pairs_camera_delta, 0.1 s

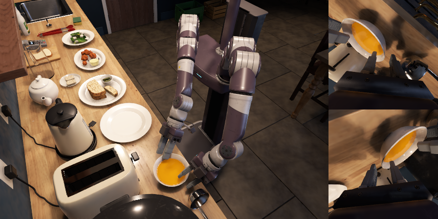R -5 182 901, -36 93 9, 50 28 -82, 38. L 82 264 825, -61 61 51, 63 76 -16, 38. Camera 1762, 0 -68 -73

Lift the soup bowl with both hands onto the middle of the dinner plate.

R: position x=-3 y=+8 z=+0 rotation rx=-0.2 ry=-0.1 rz=-0.1 | L: position x=-5 y=+5 z=+4 rotation rx=-0.1 ry=-0.1 rz=+0.0
